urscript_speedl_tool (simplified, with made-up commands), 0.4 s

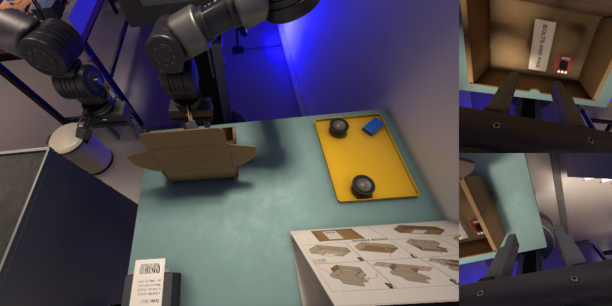R -355 527 372, 0 100 0, -100 0 -4, 50. L -142 550 391, 0 100 -1, -100 0 3, 48. Base. Camera 1522, -8 87 49, 100 9 0

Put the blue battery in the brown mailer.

right: speedl(in_tool([0.000, 0.000, 0.000, 0.00, 0.00, 0.00]), a=5)
right: rq_move(138)
left: speedl(in_tool([-0.020, -0.281, -0.003, -0.01, -0.02, 0.29]), a=5)
left: rq_move(144)
set_base([0.000, 0.000, 0.000])
